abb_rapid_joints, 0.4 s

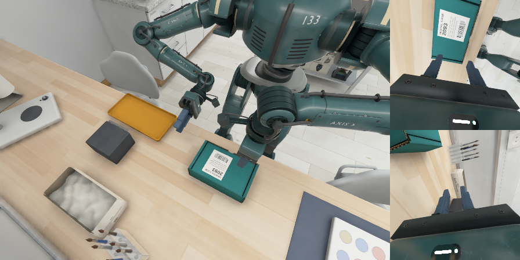R joints 65 58 -110 135 -30 -83 16, 447 -196 96, 98 1 -20, 20 0 98, 26. L joints 99 24 -92 92 100 -87 -23, 471 53 170, 0 -8 -100, -100 0 0, 58. Torso joints 396. Base. Camera 730 66 646, -45 -31 -83, -50 86 -5
T_ROB_R: MoveAbsJ [64.5,57.5,-109.6,135.5,-30.3,-83.0,15.7], vmax, fine, tool0;
T_ROB_R: g_MoveTo 26.1;
T_ROB_L: MoveAbsJ [99.1,24.3,-92.1,91.5,100.2,-87.1,-22.9], vmax, fine, tool0;
T_ROB_L: g_MoveTo 58.2;
Set_torso [396.2];
Set_base [0.0,0.0,0.0];

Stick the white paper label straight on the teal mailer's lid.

T_ROB_L: MoveAbsJ [99.1,24.4,-92.0,91.4,100.5,-87.4,-23.2], vmax, fine, tool0;
